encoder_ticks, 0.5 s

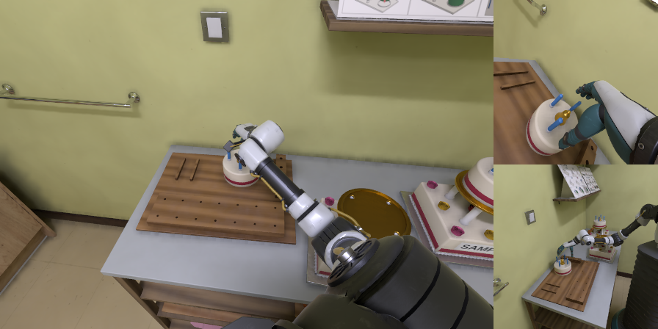R joints 14 34 94 14 -57 24, 553 -468 172, 28 -9 -96, 90 -31 29, 96, tips 15 -12 123, 21 105 124, 4 106 125, -12 107 122, -28 104 102. Torso joints 451. Base. Head -41 44. Camera 53 -59 717, 54 -47 -70, -66 -76 0
2206,2432,3117,2206,1403,2325,96,15,-12,123,21,105,124,4,106,125,-12,107,122,-28,104,102,451,0,0,2048,1582,2548

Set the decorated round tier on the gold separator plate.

2192,2403,3061,2182,1471,2314,96,15,-12,124,21,105,124,4,106,125,-13,107,122,-28,103,103,451,0,0,2048,1583,2547
